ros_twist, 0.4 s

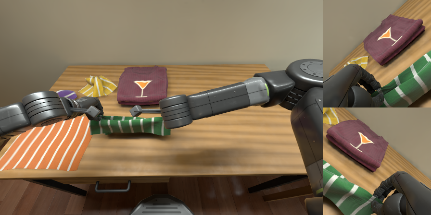R 428 -20 937, 3 0 -100, 100 -2 3, 0, tips 16 45 122, 21 58 126, 4 61 124, -13 55 122, -27 57 109. L 438 258 936, 5 0 -100, -100 8 -5, 0, tips 17 -43 122, 21 -57 126, 3 -55 125, -13 -50 122, -27 -52 109. Base. Head 0 46. Camera 121 2 1373, 65 0 -76, 0 -100 0

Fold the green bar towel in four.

right_twist: {linear: {x: 0.030, y: -0.051, z: 0.057}, angular: {x: 0.00, y: -0.07, z: 0.07}}
right_gripper: {position: 0.000}
right_thumb: {thumb_x: 0.000, thumb_y: 0.000, thumb_z: 0.000}
right_index: {index_x: 0.000, index_y: 0.000, index_z: 0.000}
right_middle: {middle_x: 0.000, middle_y: 0.000, middle_z: 0.000}
right_ring: {ring_x: 0.000, ring_y: 0.000, ring_z: 0.000}
right_little: {little_x: 0.000, little_y: 0.000, little_z: 0.000}
left_twist: {linear: {x: 0.019, y: -0.048, z: 0.057}, angular: {x: 0.00, y: -0.05, z: -0.08}}
left_gripper: {position: 0.000}
left_thumb: {thumb_x: 0.000, thumb_y: 0.000, thumb_z: 0.000}
left_index: {index_x: 0.000, index_y: 0.000, index_z: 0.000}
left_middle: {middle_x: 0.000, middle_y: 0.000, middle_z: 0.000}
left_ring: {ring_x: 0.000, ring_y: 0.000, ring_z: 0.000}
left_little: {little_x: 0.000, little_y: 0.000, little_z: 0.000}
cmd_vel: {linear: {x: 0.000, y: 0.000}, angular: {z: 0.000}}
head: {pan: 0.00, tilt: 0.00}
